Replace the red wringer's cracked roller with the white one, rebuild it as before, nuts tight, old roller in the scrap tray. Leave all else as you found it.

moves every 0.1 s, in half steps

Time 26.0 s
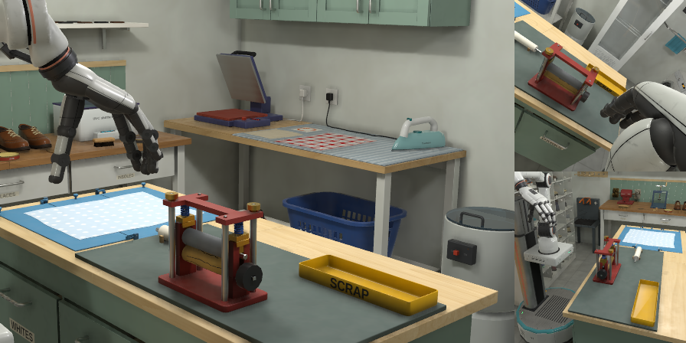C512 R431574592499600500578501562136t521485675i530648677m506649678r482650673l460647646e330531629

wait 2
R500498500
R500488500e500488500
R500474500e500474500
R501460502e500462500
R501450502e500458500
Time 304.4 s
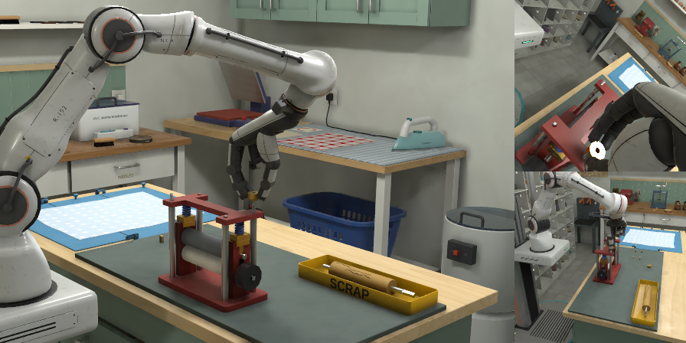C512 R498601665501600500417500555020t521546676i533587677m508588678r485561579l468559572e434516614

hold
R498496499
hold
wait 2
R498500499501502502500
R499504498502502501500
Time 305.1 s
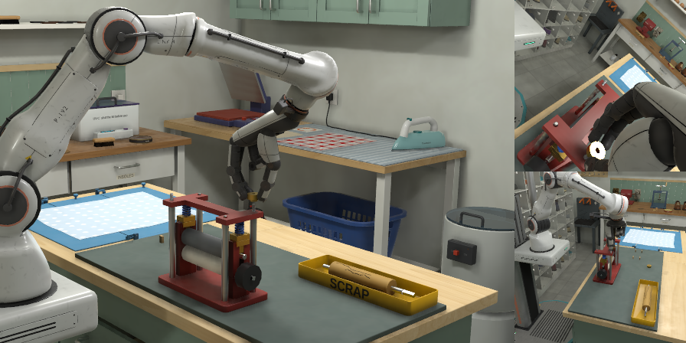C512 R498601665500600500417500555020t521546676i533587677m508588678r485561579l468559572e435517615

R499506498502500501500
R498506499
R498506499
R498508499
R499508498t499509498i499496499m500493497
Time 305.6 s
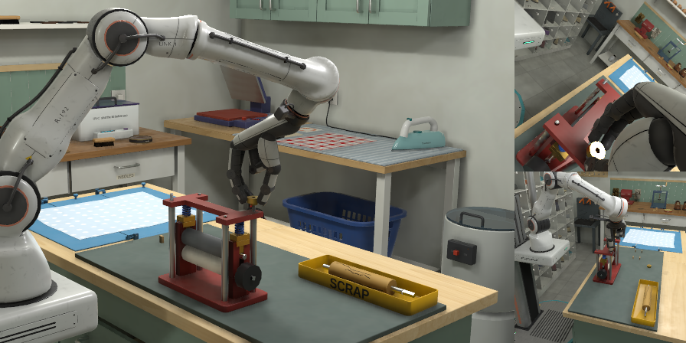C512 R498604665499600501417499555020t521546676i533587677m508588678r485561579l468559572e436517615

R499508498t499508498
R498506499i500497499
R498506499i500497499
R498504501502500499500
R498504501
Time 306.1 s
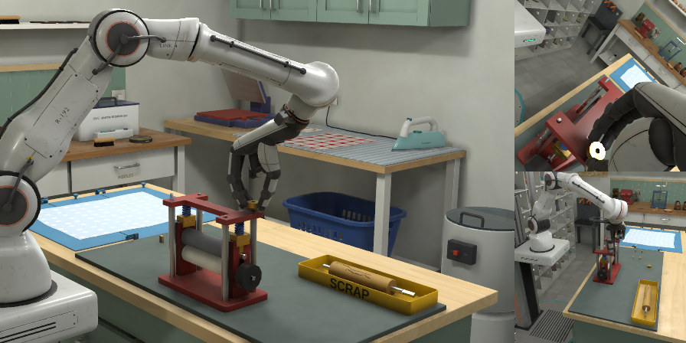C512 R498606665499600501417498555021t521546676i533586677m509588677r485561579l468559572e436518615

R499504498t500510497
Rt500512497i499496499
R498498499t500513496i499495498m500492497
hold
hold
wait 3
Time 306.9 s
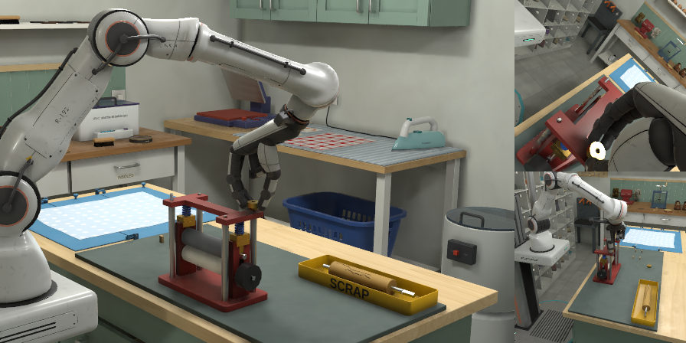C512 R498606665499600502417498555020t521546676i533586677m509588677r485561579l468559572e436518615

R500498500498512499500t500509498i499498500m500494498r500501499
R500498500498526499500
R498498501499544498500i499497499
R500498500499560498500i499496499
R499498498501580498500t500512497i499495498m499492497
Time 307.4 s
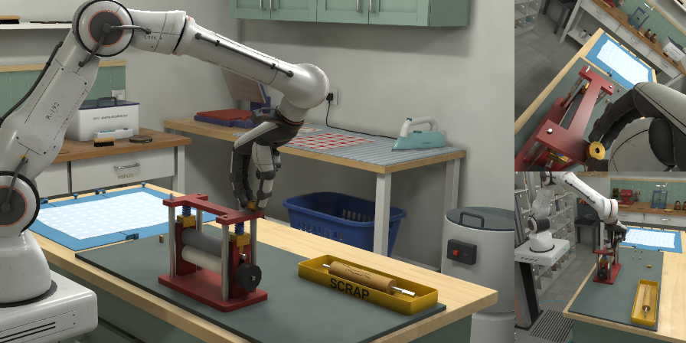C512 R498606665499600499443500582021t521546676i533587677m509588677r485561579l468559572e430513611

R499498498503596497500t500514496i499494498m499491497
R499498498503600497500
R501498498501598498500
R501496498501588498500
R499496498501578496500
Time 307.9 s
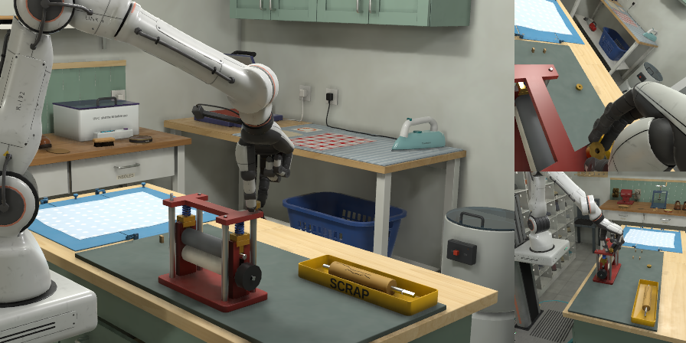C512 R498606665498600500528500596020t521546676i533586677m509587677r485561579l468559572e406503603

R501498498501568496500
R501496498501558496500
R501496498499552498500
R501498498499544498500
R501498498499540498500
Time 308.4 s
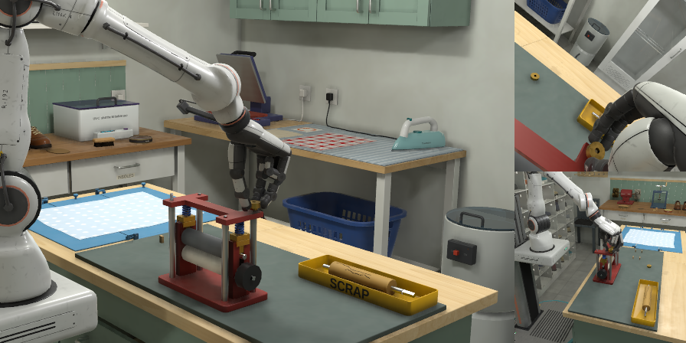C512 R498606665499600501572500570020t521546676i533586677m509587678r485561579l468559572e392501600

R501496498499538498500
R502498499498536499500
R502498499498534501500
R501498498500534500500
R499498498500534500500
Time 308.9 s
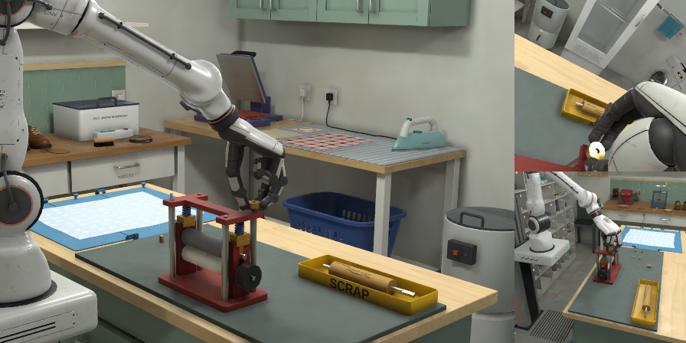C512 R498606665500600501591500542020t521546676i533586677m509587678r485561579l468559572e389500599

R499498498498536501500
R499498498498540501500
R499498498498546501500
R499498498500552500500
R499498498500560500500
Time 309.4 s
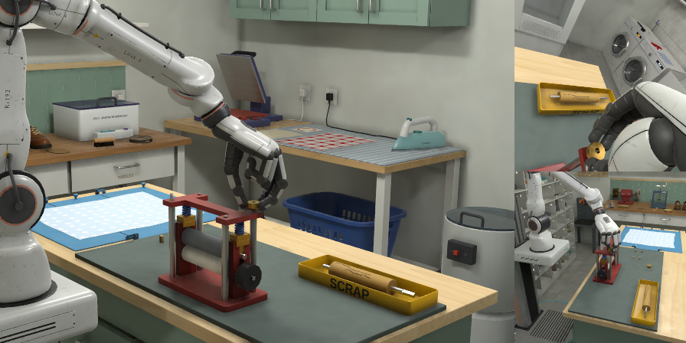C512 R498606665500600501600500501020t521546676i533586677m509587678r485561579l468559572e390501600

R499500498498574501500
R499500498498588501500
R499500498499594502500
R499500498499596502500
R499502498499604502500
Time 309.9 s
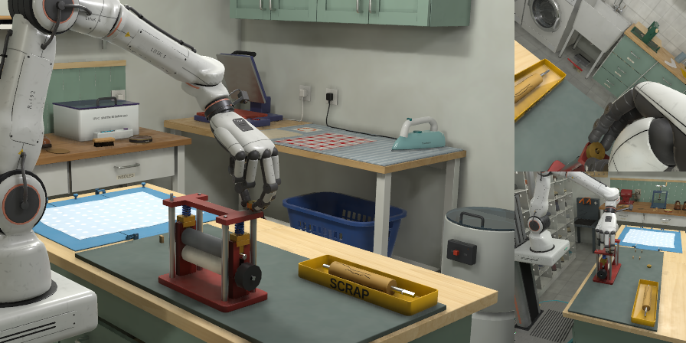C512 R498606665502600501567500425020t521546676i533586677m509587678r485561579l468559572e403504614

R499502498499606504500
R499502498500610506500
R499502496500608506500
R499502496501610504500
R497502497501610504500
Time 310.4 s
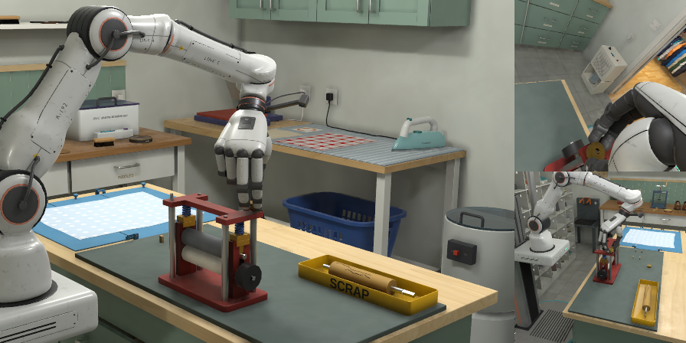C512 R499606665502600500471500404020t520546676i533586677m509587678r485561579l468559572e424517631

R497502497504610505500
R499502496504608505500
R499502496503604503500
R498502499505596503500
R498500499505588503500
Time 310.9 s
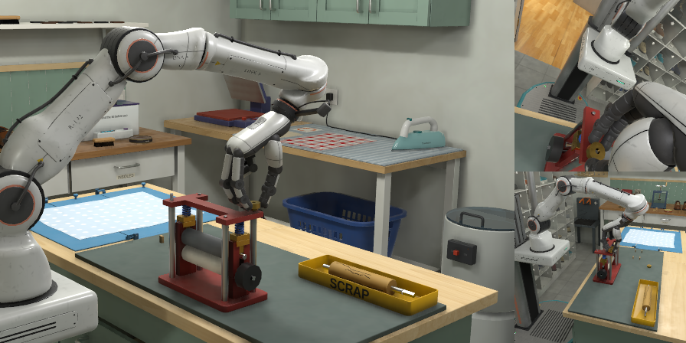C512 R498606665501600499405500470020t520545676i533586677m509587677r485561579l468559572e440526629

R499500498505572503500t502515496
R498500499504548501500
R498500499504524499500
hold
hold
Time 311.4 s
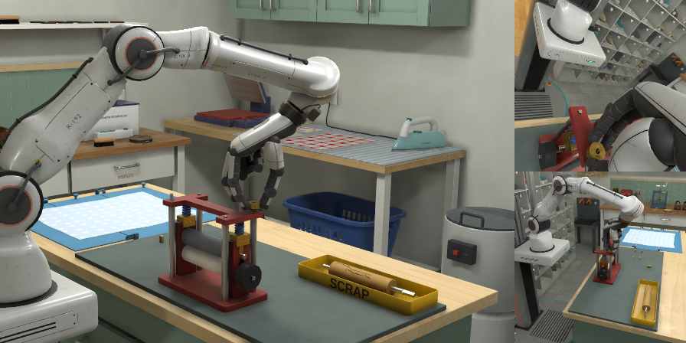C512 R498606665500600499400500500020t520545676i533586677m509587677r485561579l468559572e441525624

R498500501504494499500t502512497i499496499m500494497
R500500500502490501500t501505499i500499500m500498499
R498500501502478501500t500499500i500501500m500501500
R498500501502466499500t499499500m500501500
R498498501499450498500t499498500i500501500m500502500
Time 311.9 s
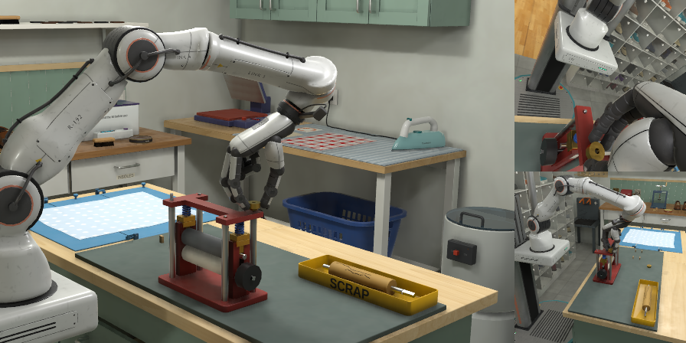C512 R498606665500600501402500480024t521543677i533587677m509588677r485561579l468559572e441526626

R498498501499434498500t499498500i500502500m500502500
R498498501500414500500t499495500i500506500m500506500r500499501l500499501
R498498499498398501500t500495500i500508500r500498506l501498505
R498498501498392499500r500498505l501498504
R496496499498390499500i500502501m500502501r500498509l501498508
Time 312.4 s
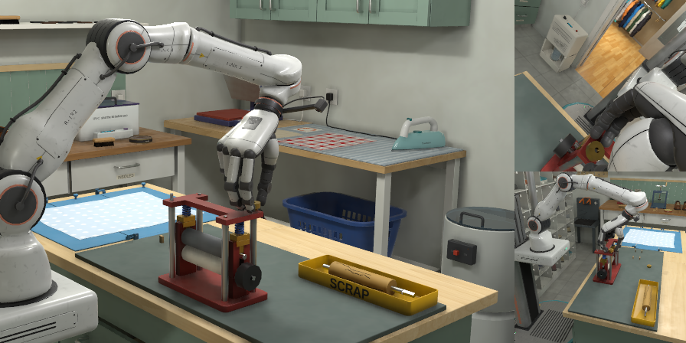C512 R498606665500600501452501412037t521537677i533596677m509595677r486559584l469557576e433523633

R498494499499392498500r500499506l501499505
R499494498499390498500m500501500r500500505l501500504
R499496498499392498500r500500503l501500502
R498496499499392498500r500500503l501500502
R498496499499396498500l500500502
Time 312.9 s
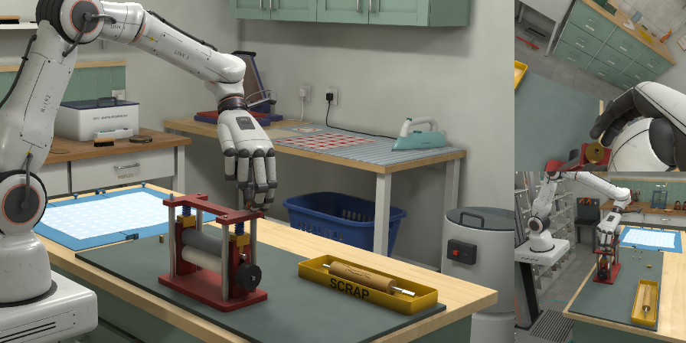C512 R498606665499600500549501413037t521537677i533595678m509596678r486558592l470556583e413509623

R498496499501394498500r500499502l500500502
R497496497501398498500l501499502
R497494497503400497500
R497494497503410497500
R497496497503424497500
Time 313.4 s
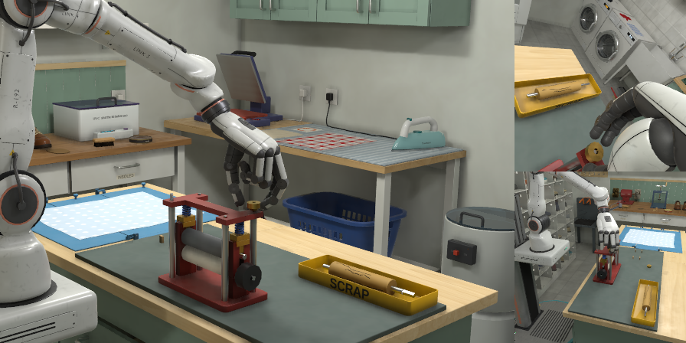C512 R498605665499600499599501483037t521537677i533595678m509596678r486557594l470555585e395501605

R499496498503432497500
R501496498503440497500
R501496496503448497500
R501496496501456498500
R501496498501460498500
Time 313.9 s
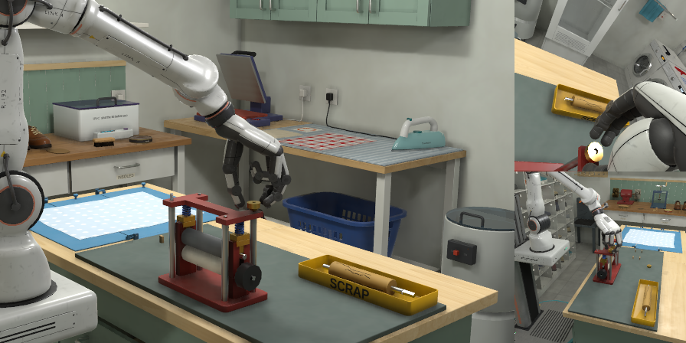C512 R498605665500600499594501533037t521537677i533595678m509596678r486557594l470555585e389500599

R501498498502464499500
R501498498502464499500
R501496498502464499500
R501498496502466499500
R501498498502464499500
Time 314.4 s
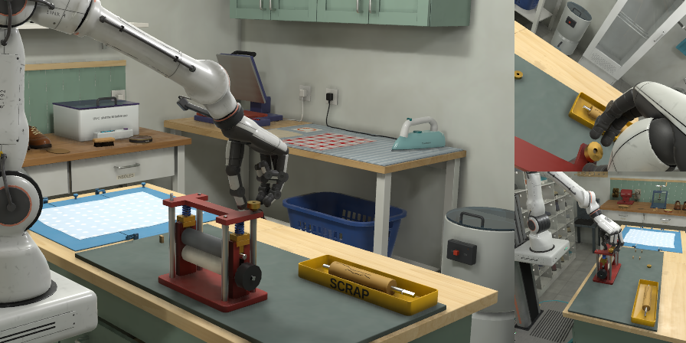C512 R498605665500600499578501563037t521537677i533595678m509596678r486557594l470555585e390501599

R501498498502462499500
R503498497502460499500
R501498498502452501500
R502498499502446501500
R501498498502440499500
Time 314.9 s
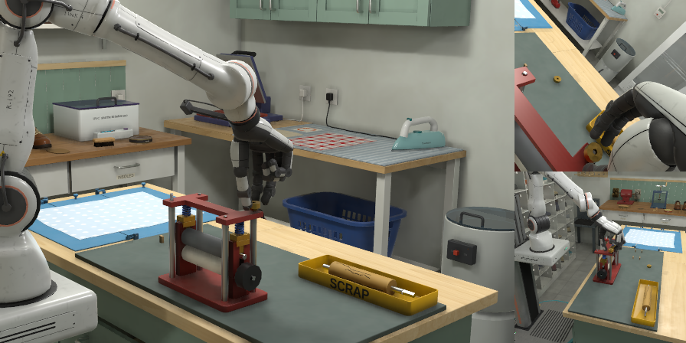C512 R498605665500600499543500590037t521537677i533595678m509596678r486557594l470555585e397501601

R501500498502432499500
R501500498501420502500
R501502498501410502500
R501502498501404502500
R501502498499400502500
